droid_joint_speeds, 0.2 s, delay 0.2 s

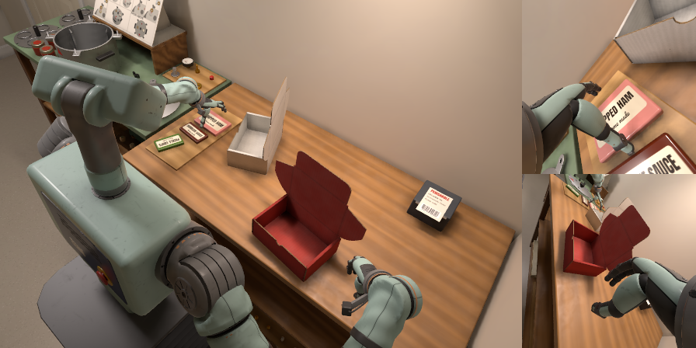R joints -17 55 39 122 125 -103 -2, 297 -418 192, 6 6 -100, 72 69 9, 43, tips 12 11 104, 18 67 106, 3 67 105. L joints 44 53 -42 69 72 -57 34, 595 374 36, -4 0 -100, -100 3 4, 81, tips 12 8 104, 18 -110 90, 4 -110 91. Torso joints 324. Base. Camera -163 -492 1005, 52 42 -75, 65 -76 4

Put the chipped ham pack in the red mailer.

[0.00, 0.00, 0.00, 0.00, 0.00, 0.00, 0.00, 0.46, 0.000, 0.000, 0.000, 0.000, 0.000, 0.000, 0.000, 0.000, 0.000, -0.02, -0.04, -0.01, -0.04, -0.05, 0.07, -0.02, 0.00, -0.002, 0.010, -0.003, 0.000, 0.000, 0.000, 0.000, 0.000, 0.000, 0.000, 0.000, 0.000, 0.00]
